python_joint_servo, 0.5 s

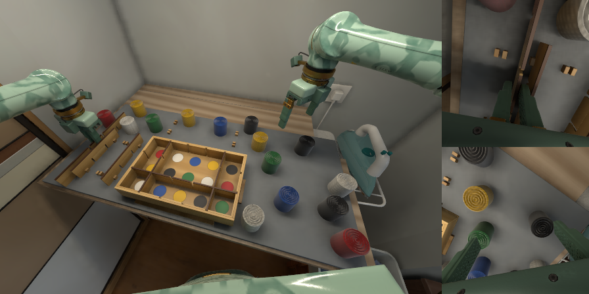R joints 102 49 -92 94 132 -113 57, 505 -275 168, -1 1 -100, 43 -90 -1, 110. L joints 92 46 -99 59 122 -95 23, 574 408 54, 0 1 -100, -33 -95 -1, 12. Torso joints 368. Base. Camera 133 -7 491, 64 -6 -76, -9 -100 0
right.servo_j([1.775, 0.854, -1.603, 1.634, 2.300, -1.973, 0.989])
right.gripper.move(0.110)
left.servo_j([1.601, 0.796, -1.725, 1.037, 2.124, -1.651, 0.404])
left.gripper.move(0.012)
torso.move(0.368)
base.move(0.000, 0.000, 0.000)

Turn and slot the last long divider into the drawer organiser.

left.servo_j([1.597, 0.795, -1.724, 1.035, 2.121, -1.647, 0.400])
left.gripper.move(0.000)
